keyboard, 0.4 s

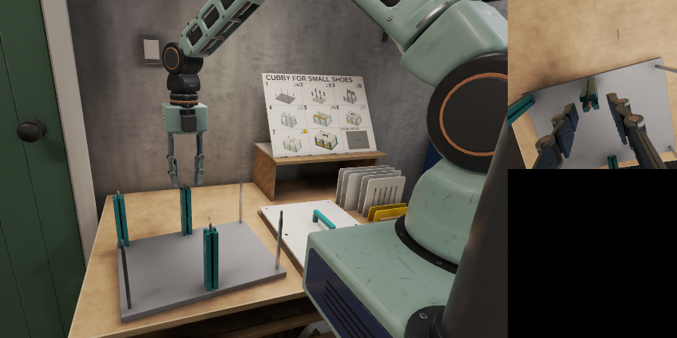R -157 275 705, -1 100 0, 91 0 42, 44. Base. Camera 453, 1 33 94, 100 -4 0

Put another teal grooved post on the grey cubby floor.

> d75 r28 w1 e1
